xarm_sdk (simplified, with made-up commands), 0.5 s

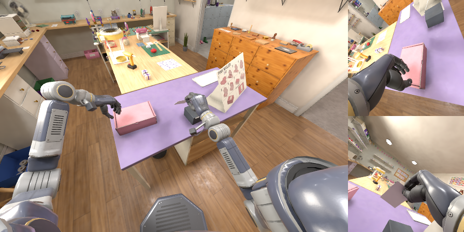R 563 -162 1008, 82 26 -50, 49 11 86, 0, tips 16 47 122, 20 56 125, 3 54 125, -12 46 119, -27 52 109. L 551 223 982, -1 0 -100, -74 67 1, 22, tips 15 -30 124, 21 -66 125, 4 -66 125, -12 -67 122, -28 -69 109. Base. Head -10 49. Camera 111 -12 1428, 64 -11 -76, -17 -99 0
right.set_servo_cartesian([563.4, -162.0, 1008.4, 120.2, -2.0, 106.3])
right.set_gripper_position(0)
right.move_thumb(16.2, 46.6, 121.9)
right.move_index(19.9, 55.7, 124.8)
right.move_middle(3.1, 53.6, 124.7)
right.move_ring(-12.1, 45.9, 119.2)
right.move_little(-27.3, 52.5, 109.2)
left.set_servo_cartesian([551.2, 222.9, 981.7, 179.4, -0.4, -132.4])
left.set_gripper_position(191)
left.move_thumb(15.2, -29.6, 124.4)
left.move_index(21.2, -66.1, 125.1)
left.move_middle(4.0, -66.3, 125.2)
left.move_ring(-12.2, -66.5, 121.6)
left.move_little(-27.8, -68.7, 109.0)
base.move(0.0, 0.0, 0.0)
head.move(-9.5, 49.1)

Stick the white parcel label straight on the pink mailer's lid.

right.set_servo_cartesian([579.7, -90.9, 1007.3, 121.8, -3.5, 104.7])
right.move_thumb(16.1, 74.6, 104.9)
right.move_index(19.6, 30.8, 111.8)
right.move_middle(5.1, 40.6, 117.7)
right.move_ring(-12.1, 45.7, 119.1)
right.move_little(-27.3, 52.4, 109.2)
left.set_servo_cartesian([569.3, 224.6, 982.5, 176.4, -0.4, -131.0])
left.set_gripper_position(186)
left.move_thumb(15.5, -29.0, 124.6)
left.move_index(21.2, -64.8, 125.9)
left.move_middle(4.0, -65.3, 125.2)
left.move_ring(-12.2, -66.1, 121.6)
left.move_little(-27.8, -66.7, 109.0)
head.move(-9.4, 49.1)
